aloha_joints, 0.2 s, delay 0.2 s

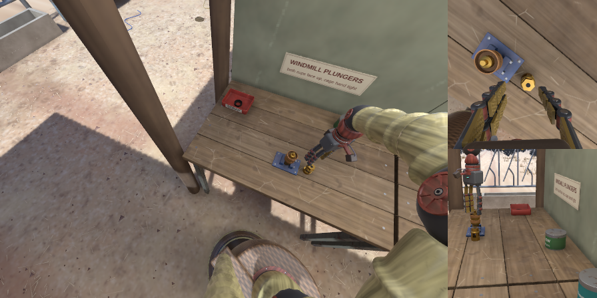R joints -23 11 27 93 1 49 -42, 537 223 1025, -1 1 -100, 90 -43 -2, 60. Torso joints 243. Base. Camera 18 243 1715, 30 36 -88, 76 -65 0
[-0.408, 0.189, 0.474, 1.623, 0.017, 0.861, -0.732, 0.45, 0.243, 0.000, 0.000, 0.000]

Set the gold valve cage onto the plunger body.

[-0.385, 0.236, 0.518, 1.625, 0.000, 0.765, -1.048, 0.45, 0.243, 0.000, 0.000, 0.000]
